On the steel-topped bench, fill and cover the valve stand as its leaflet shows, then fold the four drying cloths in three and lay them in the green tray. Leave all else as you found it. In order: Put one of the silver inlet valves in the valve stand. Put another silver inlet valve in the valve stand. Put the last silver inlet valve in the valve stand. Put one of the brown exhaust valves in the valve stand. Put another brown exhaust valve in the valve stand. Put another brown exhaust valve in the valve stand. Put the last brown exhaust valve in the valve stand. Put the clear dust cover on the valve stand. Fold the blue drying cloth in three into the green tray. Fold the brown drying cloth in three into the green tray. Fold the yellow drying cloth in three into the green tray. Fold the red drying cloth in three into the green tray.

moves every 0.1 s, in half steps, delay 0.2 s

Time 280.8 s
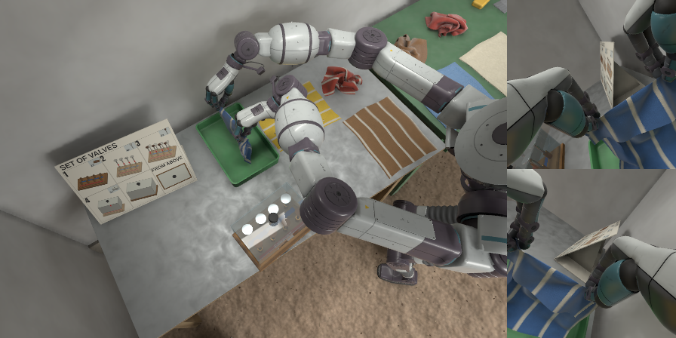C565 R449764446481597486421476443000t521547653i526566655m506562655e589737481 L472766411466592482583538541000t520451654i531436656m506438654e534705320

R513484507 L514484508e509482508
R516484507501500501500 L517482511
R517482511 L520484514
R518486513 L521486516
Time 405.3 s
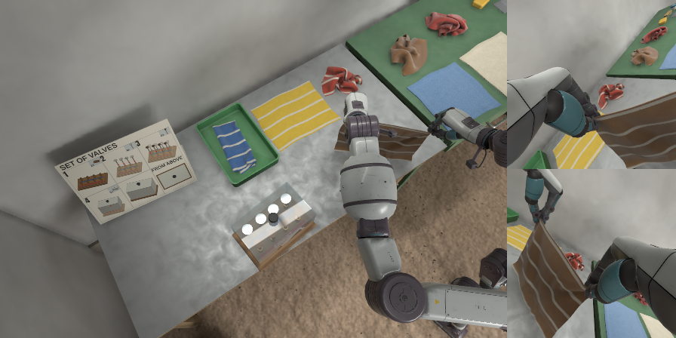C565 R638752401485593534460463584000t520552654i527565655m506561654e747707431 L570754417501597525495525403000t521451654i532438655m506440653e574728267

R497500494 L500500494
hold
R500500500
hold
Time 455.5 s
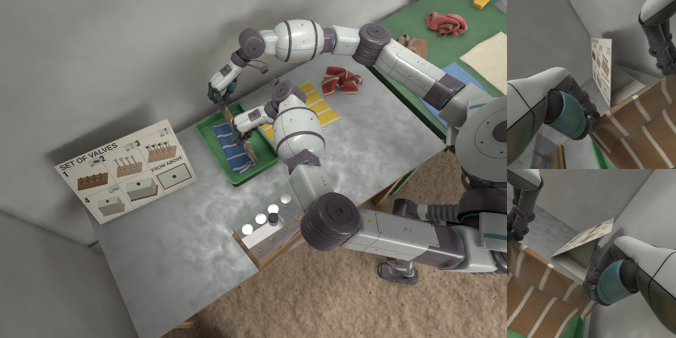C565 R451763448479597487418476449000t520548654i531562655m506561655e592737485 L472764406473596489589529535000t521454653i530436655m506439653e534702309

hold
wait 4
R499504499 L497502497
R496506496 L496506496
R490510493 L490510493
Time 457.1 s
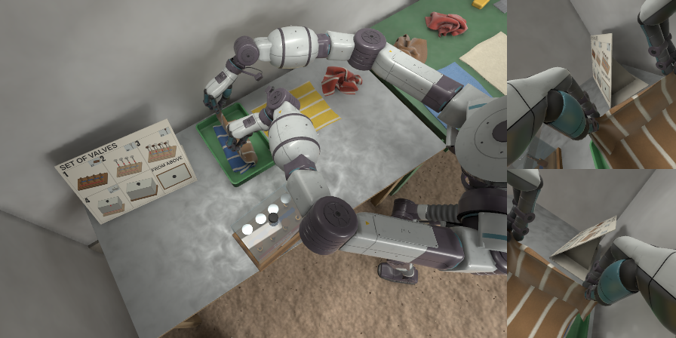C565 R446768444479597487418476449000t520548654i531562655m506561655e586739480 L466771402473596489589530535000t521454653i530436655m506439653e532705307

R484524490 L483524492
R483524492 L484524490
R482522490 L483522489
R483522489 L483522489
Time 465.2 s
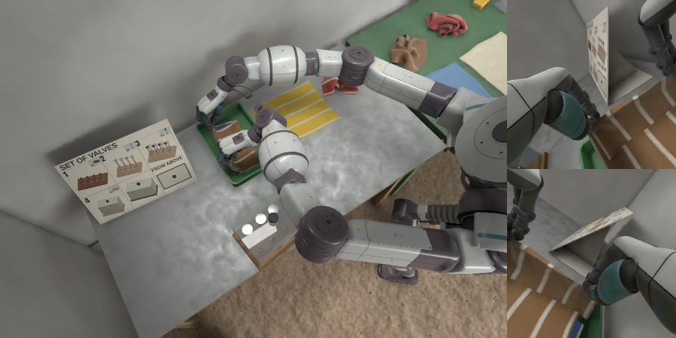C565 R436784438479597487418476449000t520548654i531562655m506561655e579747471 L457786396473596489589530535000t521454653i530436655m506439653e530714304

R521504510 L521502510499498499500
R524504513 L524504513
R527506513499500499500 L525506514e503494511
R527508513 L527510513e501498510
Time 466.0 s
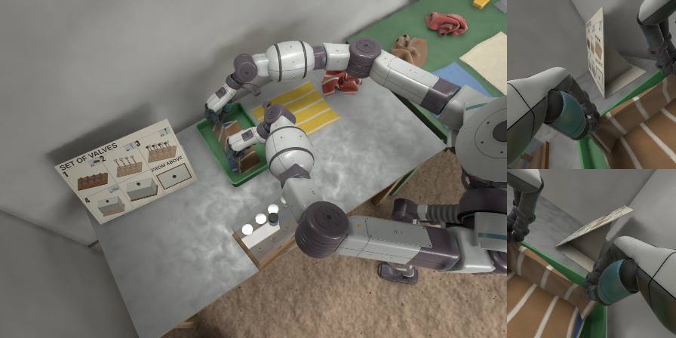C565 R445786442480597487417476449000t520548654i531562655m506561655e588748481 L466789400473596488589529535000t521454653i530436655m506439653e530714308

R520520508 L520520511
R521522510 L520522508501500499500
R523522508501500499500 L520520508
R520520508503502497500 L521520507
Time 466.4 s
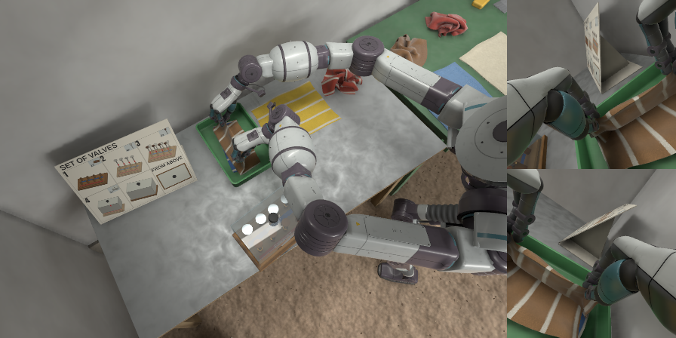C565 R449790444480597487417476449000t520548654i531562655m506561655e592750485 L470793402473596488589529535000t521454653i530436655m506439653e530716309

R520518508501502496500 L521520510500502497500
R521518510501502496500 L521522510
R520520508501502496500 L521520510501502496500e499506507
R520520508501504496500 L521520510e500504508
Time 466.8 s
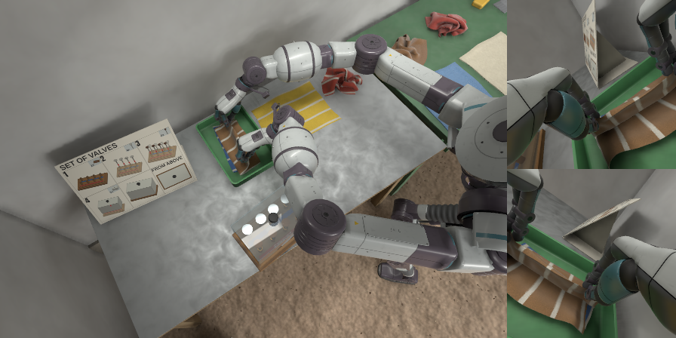C565 R454795446481598488416478450000t520548654i531562655m506561655e595751488 L474797404474596489590528534000t521454653i530436655m506439653e529719310

R521518510 L520516508e500504508
R524516510503502497500e520494517 L523518511500500497500e499508510
R520516511e517492514 L520514511
R517510511e516496513 L517512511
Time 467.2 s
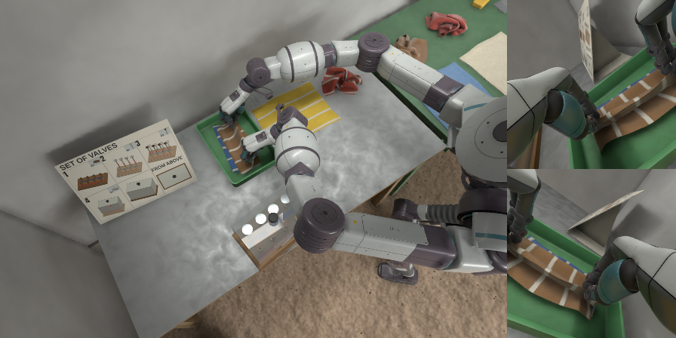C565 R458799448483598490415480451000t520548654i531562655m506561655e599751491 L478801406476596490590526534000t521454653i530436655m506439653e529720312

R516512507 L516512507
R511508506 L513510507
R508504506 L508506506
R507504504 L506504503
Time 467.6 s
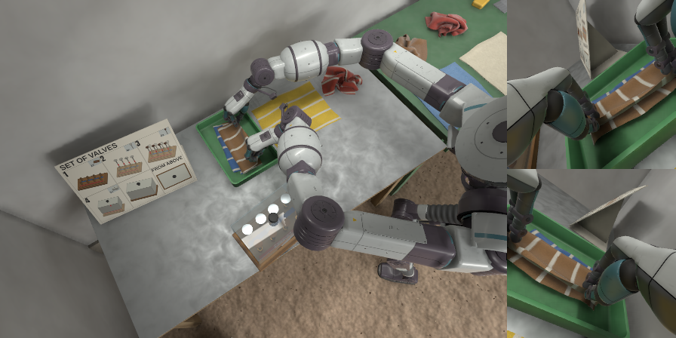C565 R461801450484598491415482451000t520548654i531562655m506561655e601751493 L482803408477597490590526534000t521454653i530436655m506439653e529721314

R504502501 L504502501
hold
R500500500
hold
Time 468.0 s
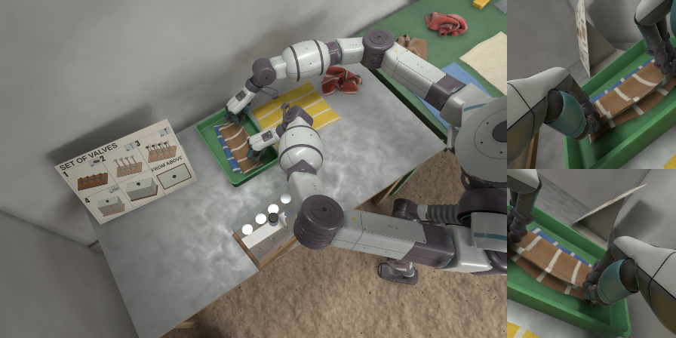C565 R463802450484598491415482451000t520548654i531562655m506561655e602751494 L483804409477597490590526534000t521454653i530436655m506439653e529722314

hold
Rt504529488i497483492m501492495 Lt503472489i498519491m500504497
Rt503514494i498496497m500501498 Lt502486495i499506496m500496500
Rt502497498i499509499m500513500 Lt500502499i499492499m500487501
Rt502490500i500509499m500513500 Lt500508500i498486501m500485502
Rt503488500i500514500m500514500 Lt500512501i498488499m500486502
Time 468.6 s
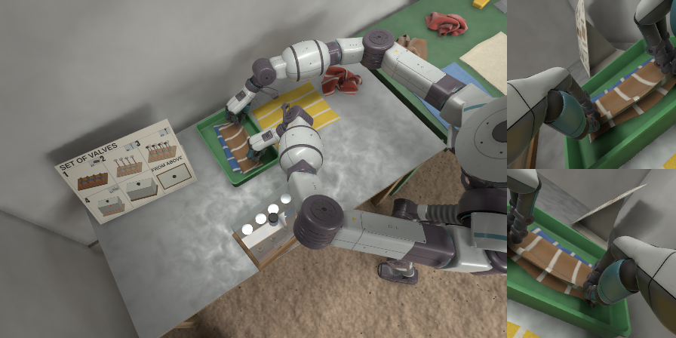C565 R463802450484598491415482451000t519549653i530564655m506564654e602752494 L483804409477597490590525534000t522452653i532434655m506436653e529722314

Rm500507500 Lt500509501i499492500m500494501
Rt500497500i500505501m500503500 Lt500503500i500499499
Lm500501500
Rm500499500 Lt500499500
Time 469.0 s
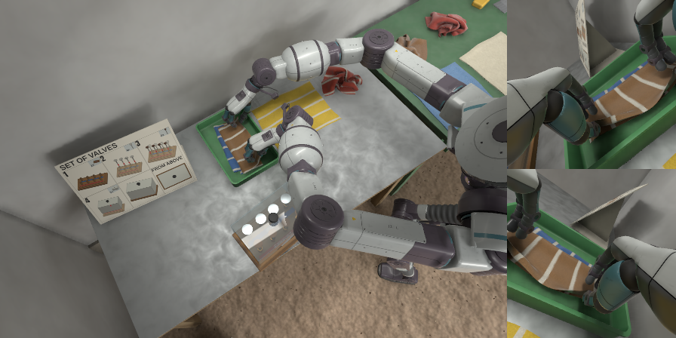C565 R463802450484598491415482451019t522538653i530578654m506578654e602752494 L483804409477597490590525534020t521462653i529422654m506422655e529722314

R500498500 L500498500
R500496500 L500496500
R500494500 L500494500
R500492500 L500492500
R501486501 L500488500
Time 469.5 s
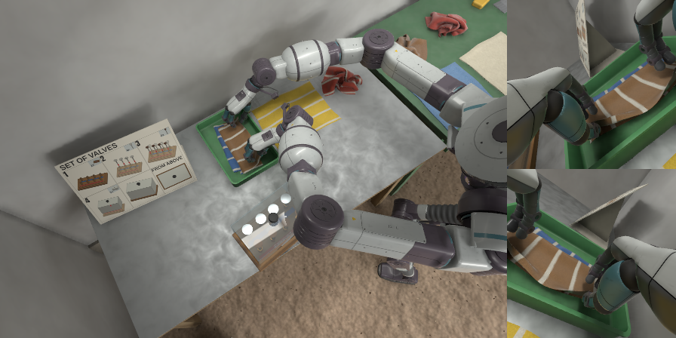C565 R463801450484598491415482451018t522539653i530577655m506577654e602751494 L483804409477597490590525534018t521461653i530423654m506423655e529721314

R501480501 L501480501
R503474500 L503474500e501482496
R506466500t500496500i500504500m500504500e503492503 L506464503t500504500i500496500m500496500e506474497
R510456504t500493500i500507500m500508500e511478508 L510456504t500508500i500492500m500492500e503472497
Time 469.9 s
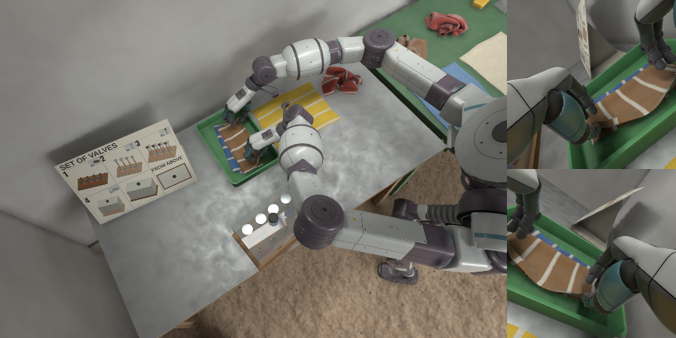C565 R463798451484598491415481451018t522539653i530577655m506577654e603750494 L483801409477597490590526534018t521461653i530423654m506423655e530719314

R514450508t500490500i500510500m500511500e514472511 L516450507t500511500i500489500m500490500e507472499
R517444511t500489500i500511500m500511500e516470513 L518446510t500512500i500489500m500489500e507470499
R523454514t500488500i500511500m500511500e520478514 L524450513t500512500i500489500m500489500e508474503
R531468520t500491500i500509500m500509500 L534468520500500497500t500509500i500491500m500491500e507480513
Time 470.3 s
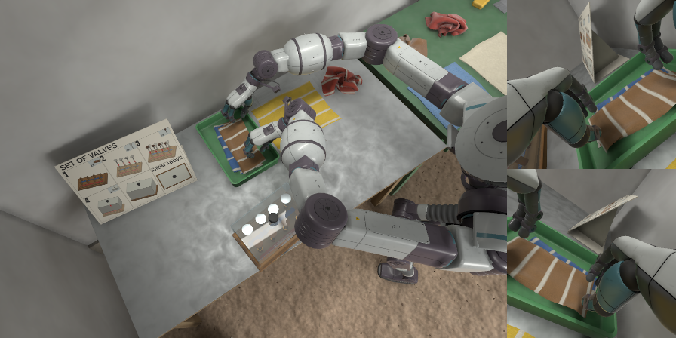C565 R465789452484598491415481451034t521531653i530585655m506586654e605745496 L485792410476597490590526534035t521469653i530414654m506414655e531714314

R538486527501498496500t500494500 L544486527501500496500
R544498532 L550498532503500494500
R545504534501498496500 L551504534503500494500
R548508537503498494500 L552506532501500493500
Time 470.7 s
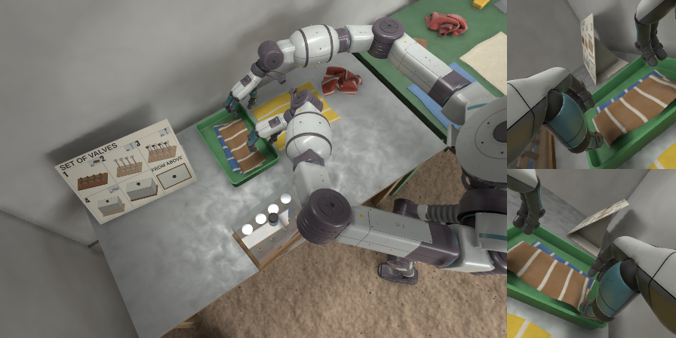C565 R472784456485599492415483451055t521521653i530596655m506596654e611743500 L493786414478597491591524534055t521480653i530404654m506404655e532712317

R548506534 L554506534501500493500e506504531
R547504532501498496500 L552506532501500493500e507502533
R548504534501498496500e541494521 L552506532503500494500e507502533
R547504532503498494500 L552506532503500494500
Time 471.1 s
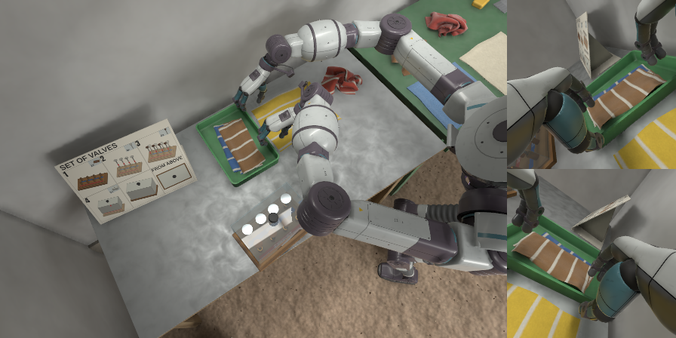C565 R481785463487599493415486450055t521520653i530596655m506596654e620744505 L503787421482598493592519535056t521480653i530404654m506404655e533713323

R548504534503498494500 L552506532501498493500
R550510532503498494500 L552508532501500493500
R547508535501498496500 L551506534503500494500
R547508535501498496500 L552506532503500494500e509506531
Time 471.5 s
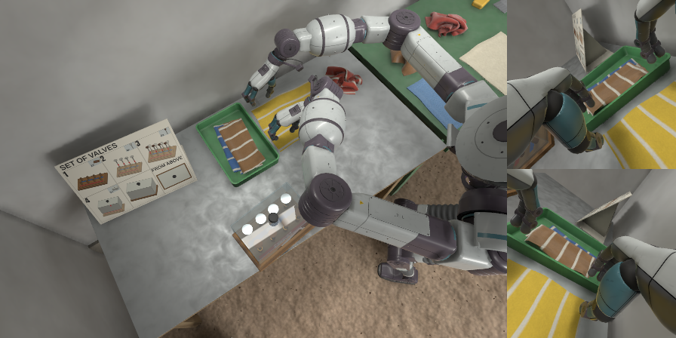C565 R491786469490599495415489448055t521520653i530596655m506596654e628743509 L514788427486599494592515535056t521480653i530404654m506404655e534715330

R548510534501498496500 L552512532501500493500e510508535
R550516532503498494500 L550516532501500493500e509514534
R548522531 L550524532501500493500e511510537
R545526531501498496500 L548528531503498494500e509524534
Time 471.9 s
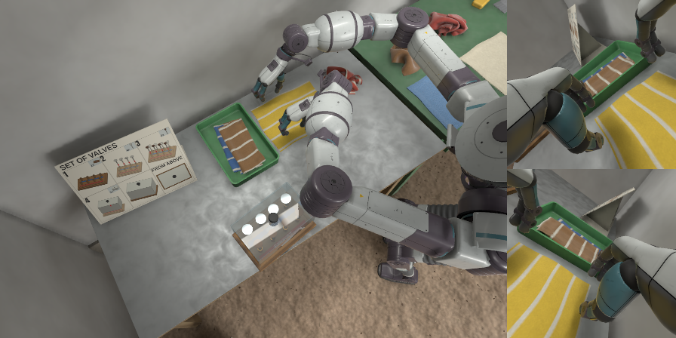C565 R501788477493600496416492447055t521520653i530596655m506596654e637744513 L525790434490599496593511535056t521480653i530404654m506404655e536717336

R547530532501498496500e541504513 L547530530503500494500e503558531
R547530532501498496500 L547530530503500494500e500564528
R544526530501498496500 L544528530503500494500e507544533
R548530528501498496500 L547530530501500496500e511530534
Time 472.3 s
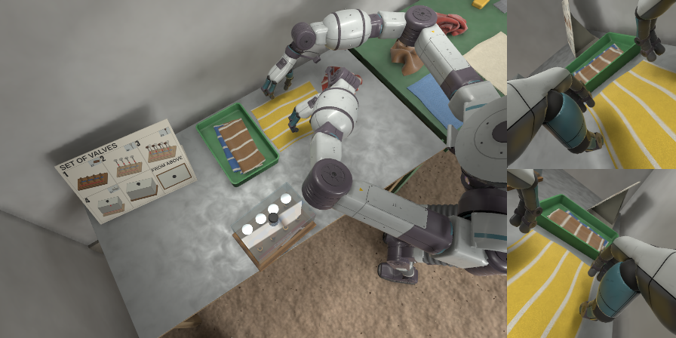C565 R511794483495600497416495446055t521520653i530596655m506596654e645744515 L535795441494600497593506536056t521480653i530404654m506404655e537725343

R545526528501500496500 L547526530501500496500
R542526528501500496500 L542526525501500496500
R533520524 L534520523501500496500
R528516520503498497500 L527518518501500496500
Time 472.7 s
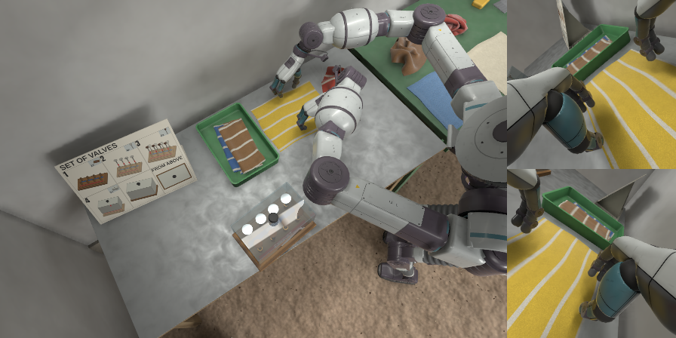C565 R520799489498600498416498445055t521520653i530596655m506596654e653745517 L544801446497600499593503536056t521480653i530404654m506404655e539731350

R523514514 L521514513
R517510511 L517510508501500499500
R510506507 L511506506
hold
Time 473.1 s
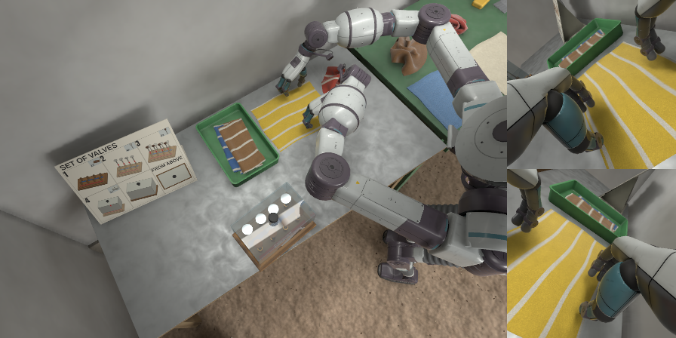C565 R525803493499600500417499445055t521520653i530596655m506596654e657746517 L549804450500600499593501536056t521480653i530404654m506404655e541733353

hold
hold
R499508499 L499508499
R497516497 L496516499
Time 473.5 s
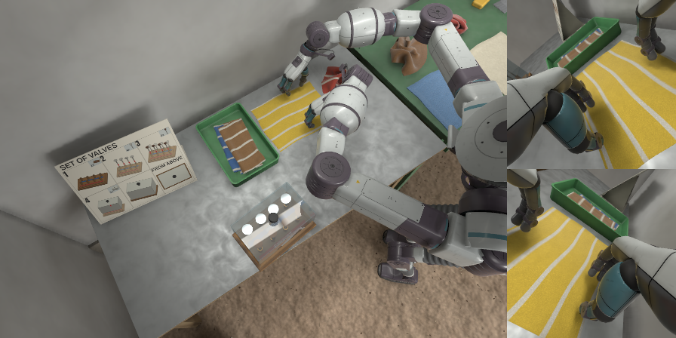C565 R526803493499600500417499445055t521520653i530596655m506596654e658746518 L550805451500600500593500536056t521480653i530404654m506404655e541734354

R497522497 L496522499
R496520499 L496520499
R499516499 L499516499e500500500
R500510500 L499510499e500498500
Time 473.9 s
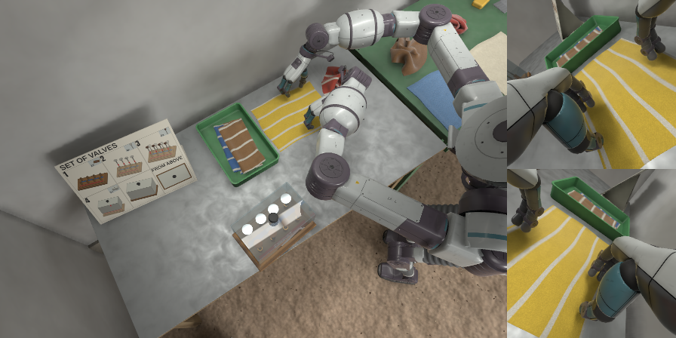C565 R526806493500600500417500445055t521520653i530596655m506596654e657747517 L550808450500600500593500536056t521480653i530404654m506404655e541736353

R501506499 L500504500
R500502500
hold
hold
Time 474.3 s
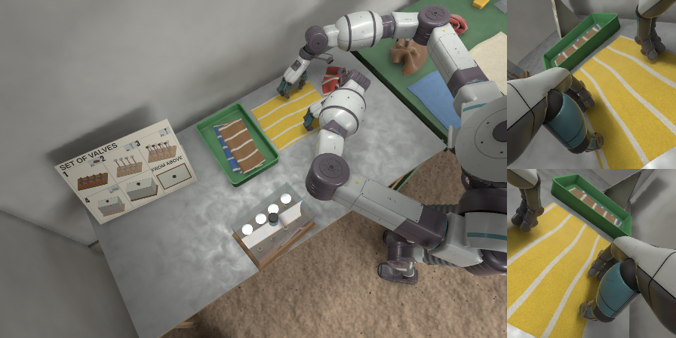C565 R525808493500600500417499445055t521520653i530596655m506596654e657748517 L550810450500600500593500536056t521480653i530404654m506404655e541736353

hold
R500502500 L500502500
R500504500 L500504500
R500508500 L500506500
R500510500 L500506500
R500510500 L500508500
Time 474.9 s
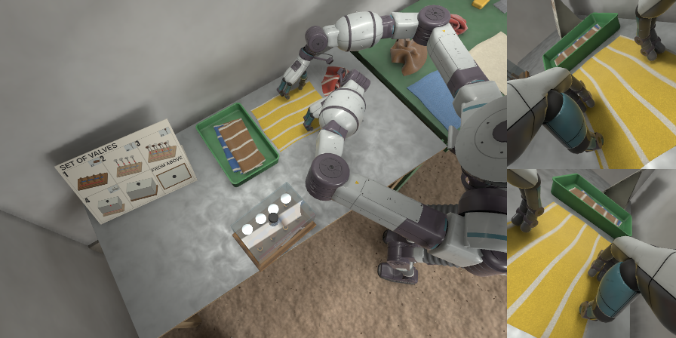C565 R525809493499600500417499445055t521520653i530596655m506596654e657748517 L550810450500600500593500536056t521480653i530404654m506404655e541736354

R500508500 L500508500
R500510500 L500508500
L500508500
Rt500505500i500496500m500497501 Lt500495500i500503500m500503500
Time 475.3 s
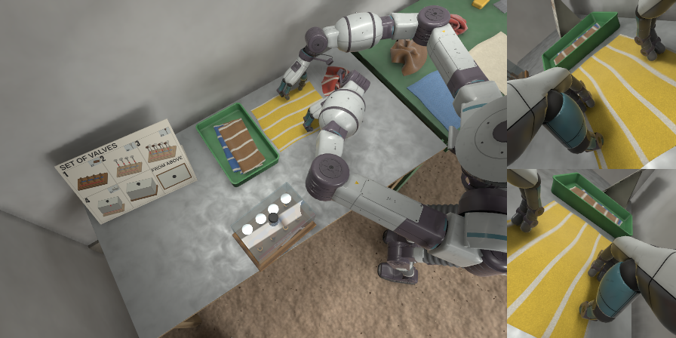C565 R525809493499600500417499445056t521520653i530596655m506596654e657748517 L550811450499600500593501536056t521480653i530404654m506404654e541737354

Rt500507500i500495500m500496500 Lt500493500i500505500m500505500
R501512501m500496500 Lt500494500
R501512501i500494500m500495500 L499508501t500496500i500504500m500504500
R501510501t501504500i500494500 Lt500496500i500504500m500504500
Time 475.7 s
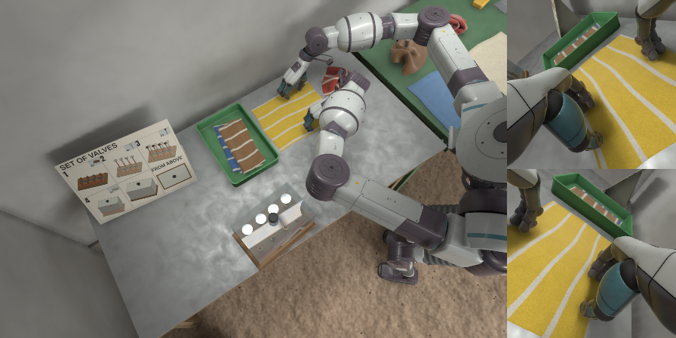C565 R525809493499600500417499445047t521525653i530592655m506593654e657749517 L550811450500600500593500536047t521475653i530407654m506408654e541737354

Rm500496500 Li500504500m500504500
Rt501504500i500494499m500496500 L500510500i500504500m500504500
R500512503t500504500i500494499m500496500 Lt501496500i500504500m500504500
Ri500494500m500496500 L500508500t501496500i500504500m500504500
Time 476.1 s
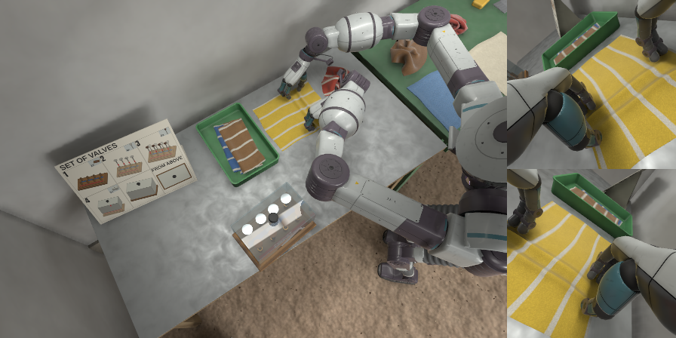C565 R525809493499600500417499445040t521528653i530587655m506588654e657749517 L550811450500600500593500536041t521473653i530412654m506413654e541737354

Rt500504500m500496500 Lt501496500i500504500m499504500
R499510501t500504500i500496500m500496500 Lt501496500i499504500m499504500
Rt500504500i500495500m500496500 Lt500496500i499504500m500504500
Rt500504500i500495500m500496501 Lt500496500i500504500m500504500
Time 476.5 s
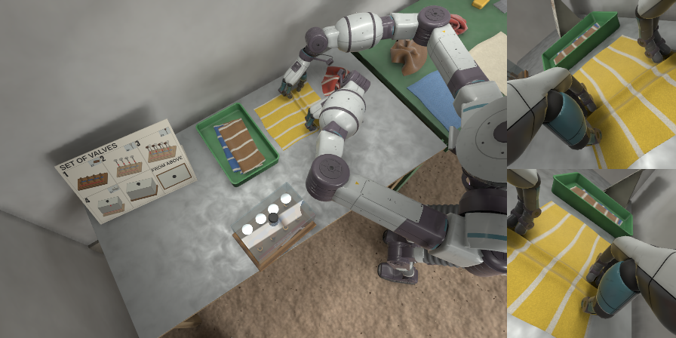C565 R525809493499600500417499445031t521531653i530582655m506583654e657749517 L550811450500600500593500536033t521470653i530416654m506417654e540737353

Rt500505500i500495500m500496501 Lt500495500i500504500m500504500
Rt500505500i500494500m500496500 Lt500495500i500504500m500504500
R501512501t500505500i500494500m500495500 Li500504500m500504500
Rt500505500i500494500m500495500 L497510500t501495500i500504500m500504500
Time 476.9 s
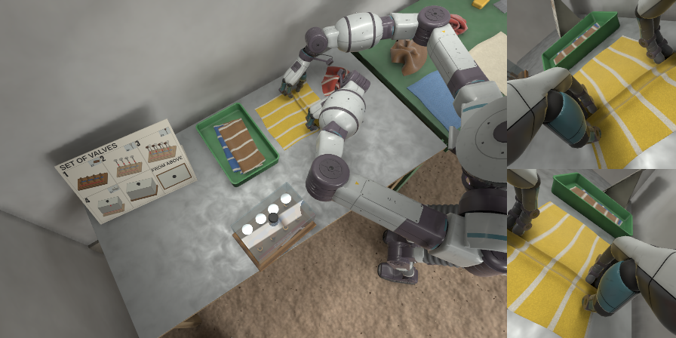C565 R525809493499600500417499445022t521535653i530576655m506578654e657749517 L550811450500600500593500536024t521466653i530421654m506422654e540737353

Rt501505500i500494500m500495500 Lt501495500i500504500m500504500
Rt501506500i500493500m500495500 Lt501495500i500504500m500504500
Rt501506500i500493499m500495500 L499508501t500494500i500504500m500504501
R500512503t500506500i500492499m500495500 Lt500494500i500505500m500504501
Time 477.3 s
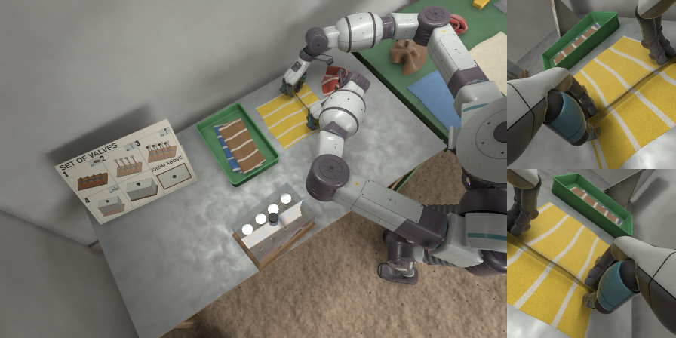C565 R525809493499600500417499445011t521540654i530570656m506572654e657749517 L550811450500600500593500536016t521462654i530425655m506427654e540737353

Rt500506500i500492499m500495500 Lt500494500i500505500m500505500
Rt500506500m500495500 L499510499t500493500i500505500m500506500
Rt500507499i500496499m500495500 Lt500493500i500505500m500506500
Rt500502499i500498499m500495500 Lt500493500i500506500m500506500
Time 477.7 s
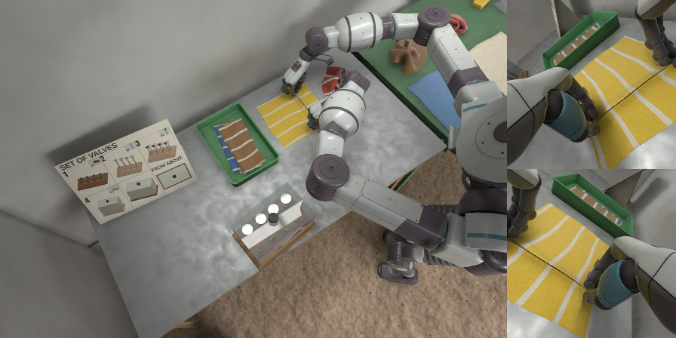C565 R525809493499600500417499445001t522544654i530565656m506566655e657749517 L550811450500600500593500536006t522457654i530430655m506431655e541737353

Rt500509498i499493498m500498499 Lt499493500i500506500m500506500
Rt501520494i499486495m500495497 L499510501t499492499i500506499
R500510503t503531488i498479491m501493495 Lt500494498i500503499m500502499
Rt503534486i498477490m501491495 L500510500t501483494i499509496m501506497
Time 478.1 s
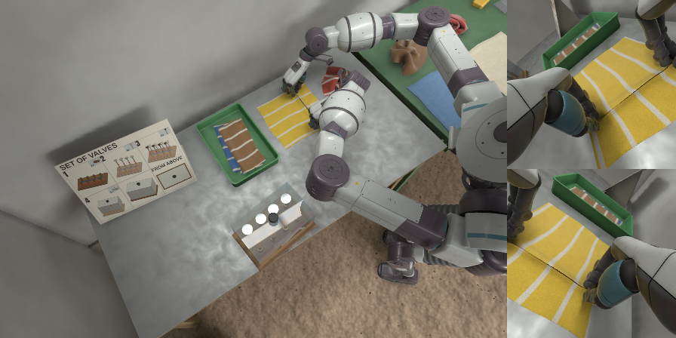C565 R526809493499600500417499445000t522545654i530564655m506564654e657749517 L550811450500600500593500536000t522453655i530436655m506437656e540737353

Lt502473489i499515493m501509495
R499512501 L500508500t503466486i499520491m501512494
Li499519492
R499510504
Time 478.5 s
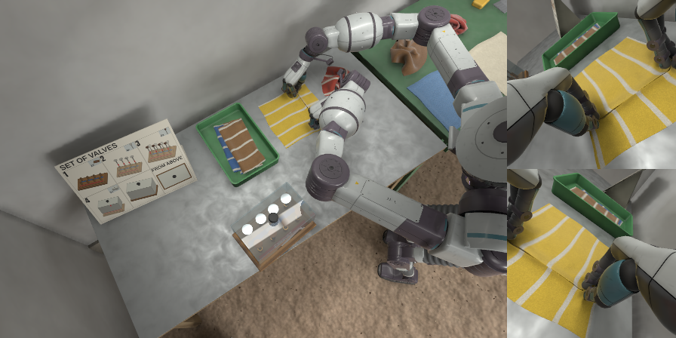C565 R526809492499600500417499445000t521546654i532562655m506563654e657749517 L550811450500600500593500536000t522449654i530438654m506437655e541737354

hold
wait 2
R499506504 L499504499
R500500503 L499498499
R499490501 L499488501
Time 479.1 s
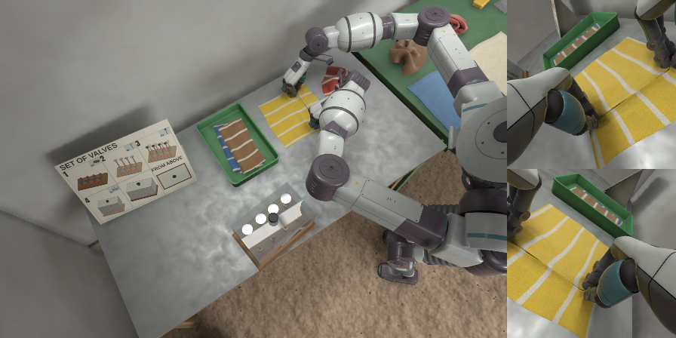C565 R526809492500600500417499445000t521546654i532562655m506562653e657749517 L550811450500600500593500536000t521449654i528437655m505438655e541737354

R500482500 L499480501
R500474500 L500474500
R501472499t505525489 L500470500
R500474500 L500474500
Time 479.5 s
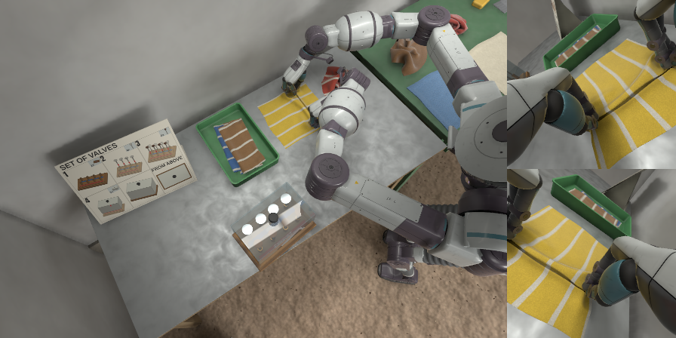C565 R526806493500600500417499445000t520553652i532559654m506561653e657748517 L549808450500600500593500536000t521449654i528437655m505438655e540735353

R500480500 L499480501
R500490500t504513495i497494496m500498499
hold
R500500500t504515494i497491495
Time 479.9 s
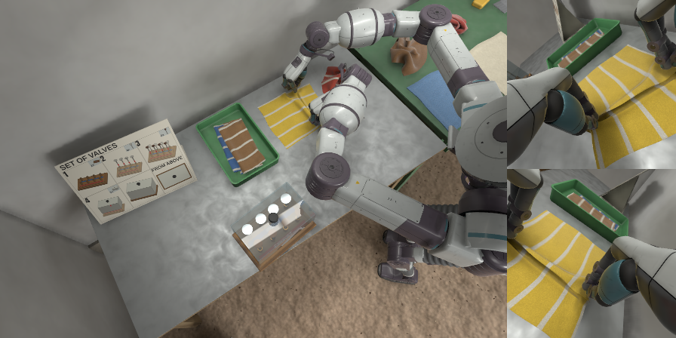C565 R526802492499600500417499445000t519553652i532560654m506561653e657747517 L549803451500600500593500536000t521449654i528437655m505438655e540733353

Rt505522491i499485493m500494497
Rt504514494i500489495m500497498
R500502500t503510495i500493496m500500499
R499504499t502496499i500505500m499510501
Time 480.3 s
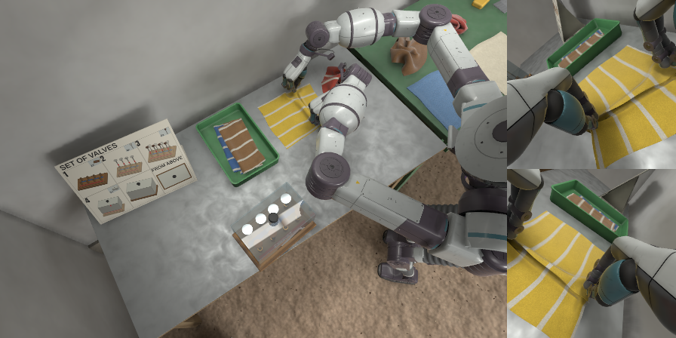C565 R526802492499600500417499445000t519555651i532562654m505561653e657747517 L549803451500600500593500536000t521449654i528437655m505438655e541734353

R500506497t501481501i500522503m499518503
R500508497t500475502i501521502m498523504
R500510497t500480502i499518501m500515501
R499514496i499506499
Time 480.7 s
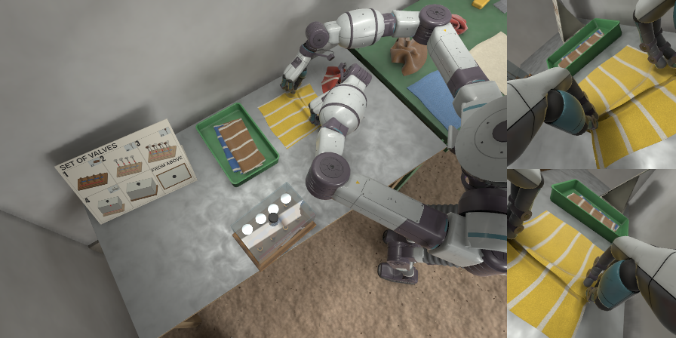C565 R526803492500600500417499445018t520540652i532579656m504578655e657747517 L549804451500600500593500536000t521449654i528437655m505438655e541734353

R499516496m501501499
R500516497 L500500500
R501514499t501501501i499500500
R501512499
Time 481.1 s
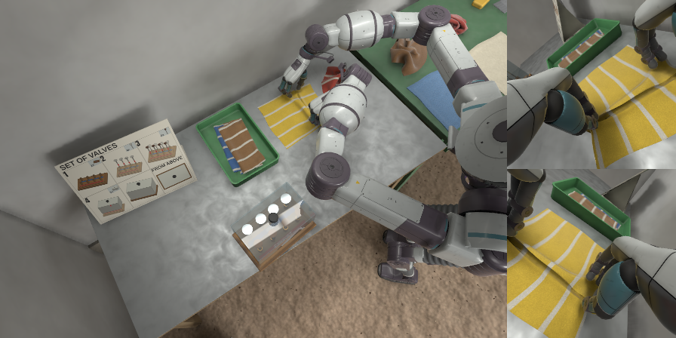C565 R525806491500600500417500445034t520530653i531585655m505585655e657748517 L549804451500600500593500536000t521449654i528437655m505438655e541734353

R500508500i499499500
Rt501501500m501499500
hold
hold
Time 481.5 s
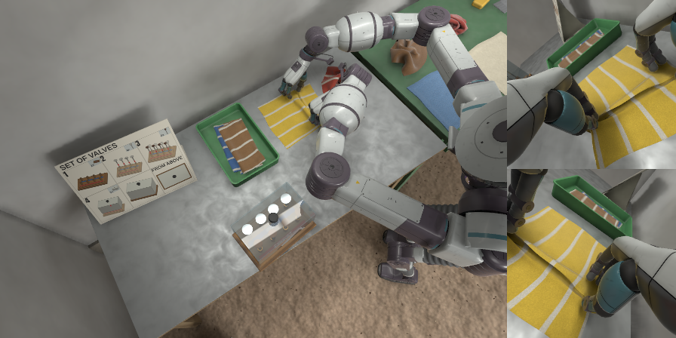C565 R525807491500600500417499445032t521532653i530584655m505584655e657749517 L549803451500600500593500536000t521449654i528437655m505438655e541734353

R500502500
R500504500
R500506500
R500506500
R500508500
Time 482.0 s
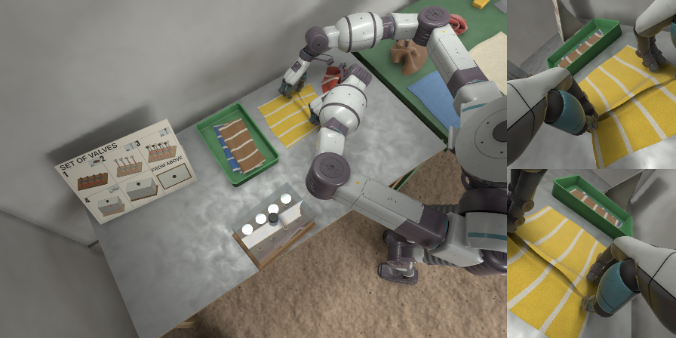C565 R525808491500600500417499445031t521532653i530584655m506584655e657749517 L549803451500600500593500536000t521449654i528437655m505438655e541734353

R501508501
R500506500t500497500i500502500m500503500
R499506499
R497508497t500497500i500503500m500503500
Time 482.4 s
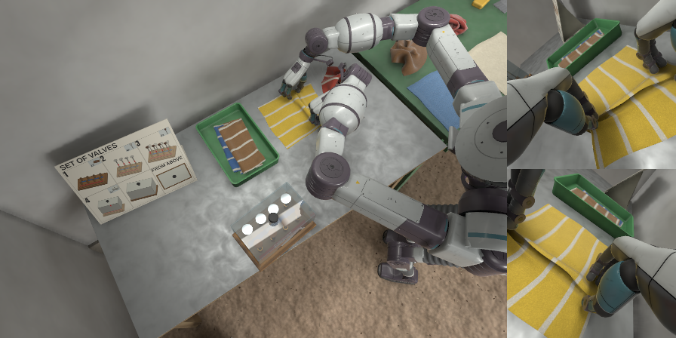C565 R526809491499600500417499445032t521532653i530584655m506584655e657749517 L549803451500600500593500536000t521449654i528437655m505438655e541734353

R496510499t500495500i500505500m500505500
R496508499t500496500i500504500m500504500
R496508499t501493500i500507500m500507500
R496508499t501496500i500504499m500504500
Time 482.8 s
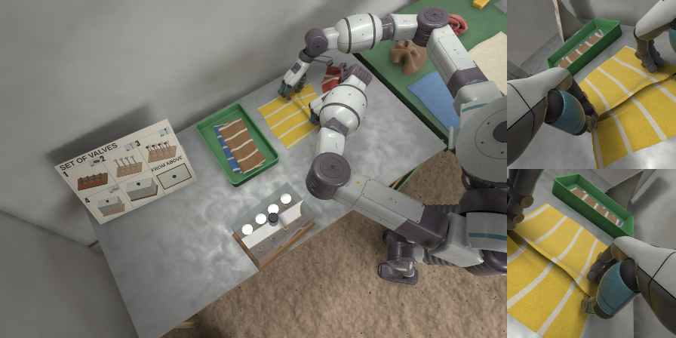C565 R525809491499600500417499445040t521528653i530588655m506588654e656750517 L550803450500600500593500536000t521449654i528437655m505438655e541734353

R496508499t501493500i500508499m500507500
R496506499i500505499
R496506499t500492500i500505500m500508500
R496508499i500502501
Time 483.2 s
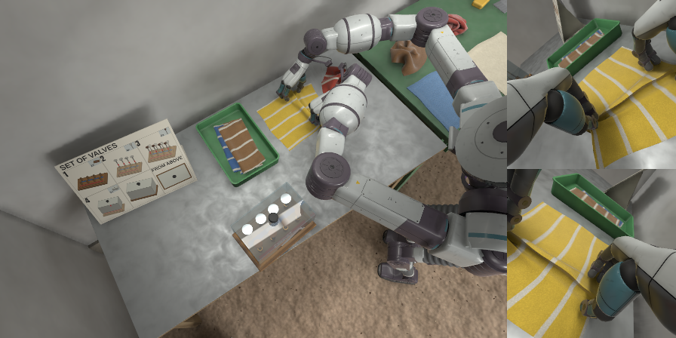C565 R524809490499600500417500445052t522522653i530595654m506594654e655750517 L549803450500600500593500536000t521449654i528437655m505438655e541734353

R497508497t500490500i500504501m500509500
R497506497i500502501m500506501
R497508497t500491500i500506500m500508501
R496508499t500494500i500506500m500507501
